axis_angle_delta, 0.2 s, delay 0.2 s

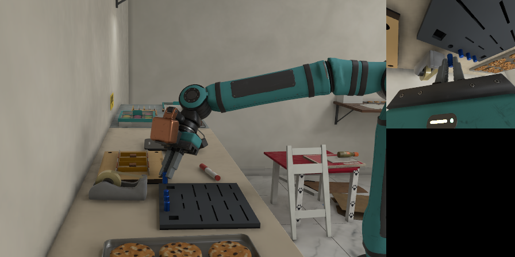R 615 -258 67, 51 29 -81, -50 87 0, 12. Base. Camera 999 682 404, -43 -88 -20, -90 43 3

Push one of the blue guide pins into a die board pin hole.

position: 0.9 -9.9 2.9; rotation: 0.02 -0.02 -1.00 11.0; gripper: 0.0
base: 0.0 0.0 0.0
